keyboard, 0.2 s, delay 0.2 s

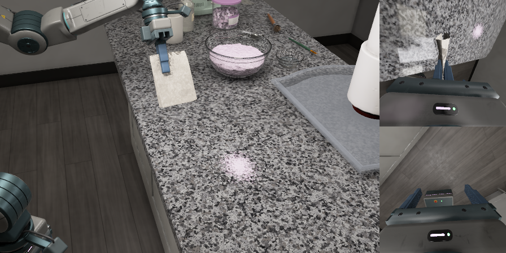R -272 651 407, 0 100 0, -29 0 -96, 110. L -57 505 945, 19 83 -52, 28 -55 -78, 3. Camera 1528, 1 59 81, 100 -2 0

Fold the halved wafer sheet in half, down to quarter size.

L> a5 f13 w14 k3 l1 z3
